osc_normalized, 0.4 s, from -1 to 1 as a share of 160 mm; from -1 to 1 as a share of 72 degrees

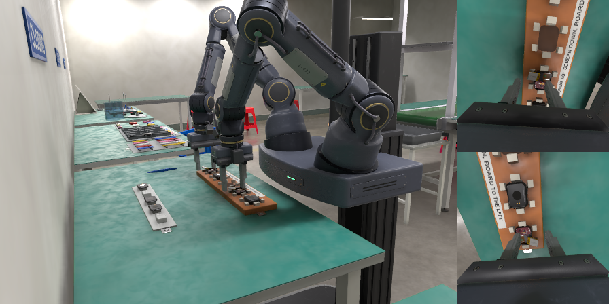R 318 -279 46, -1 0 -100, 100 1 -1, 48. L 316 -35 46, 0 0 -100, -100 -1 0, 48. Base. Camera 693 865 388, -36 -90 -24, -92 38 -4

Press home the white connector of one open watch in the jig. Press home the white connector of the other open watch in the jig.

[0.006, 0.020, -0.052, 0.000, 0.000, 0.000, 0.12, 0.005, 0.017, -0.055, 0.000, 0.000, 0.000, 0.12, 0.000, 0.000, 0.000]
